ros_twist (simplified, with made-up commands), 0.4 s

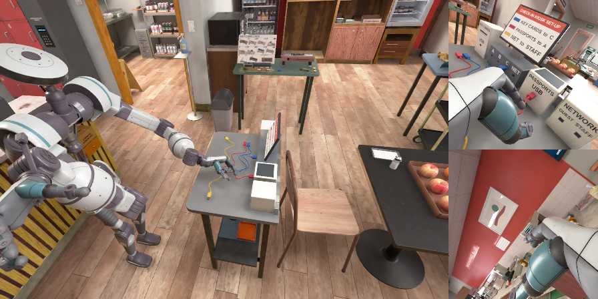R 607 -569 671, 99 -12 3, -12 -99 5, 119, tips 21 -14 152, 30 130 154, 6 130 155. L 798 126 84, 71 -44 -56, -53 -85 -1, 16, tips 22 -33 153, 23 -84 154, 9 -54 91. Base. Camera 993 -723 1023, -20 74 -65, 98 21 -6

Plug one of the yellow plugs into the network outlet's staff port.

right_twist: {linear: {x: 0.000, y: 0.000, z: 0.000}, angular: {x: 0.00, y: 0.00, z: 0.00}}
right_gripper: {position: 0.119}
right_thumb: {thumb_x: 0.000, thumb_y: 0.000, thumb_z: 0.000}
right_index: {index_x: 0.000, index_y: 0.000, index_z: 0.000}
right_middle: {middle_x: 0.000, middle_y: 0.000, middle_z: 0.000}
left_twist: {linear: {x: -0.108, y: -0.043, z: -0.018}, angular: {x: 0.00, y: 0.00, z: -0.71}}
left_gripper: {position: 0.017}
left_thumb: {thumb_x: 0.000, thumb_y: 0.000, thumb_z: 0.000}
left_index: {index_x: 0.000, index_y: 0.000, index_z: 0.000}
left_middle: {middle_x: 0.000, middle_y: 0.000, middle_z: 0.000}
cmd_vel: {linear: {x: 0.000, y: 0.000}, angular: {z: 0.000}}
